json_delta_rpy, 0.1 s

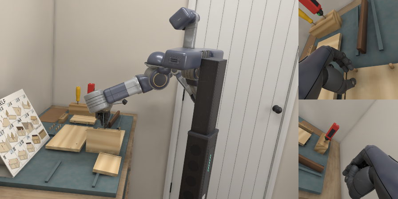R 441 -309 256, 40 14 -91, 85 31 42, 0, tips 21 44 80, 18 48 125, 6 44 75, -10 40 66, -22 39 60. L 472 82 70, 1 -1 -100, -82 58 -2, 19, tips 15 -29 125, 23 -61 124, 6 -65 125, -10 -40 66, -21 -39 59. Base. Camera -563 1378 678, 48 -84 -25, -85 -52 10

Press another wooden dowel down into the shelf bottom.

{"right": {"position": {"x": 0.4, "y": 0.0, "z": -0.2}}, "left": {"position": {"x": 0.3, "y": -0.4, "z": -1.3}, "grip": 0.22, "index": {"index_x": 0.4, "index_y": -1.2, "index_z": 0.7}}}
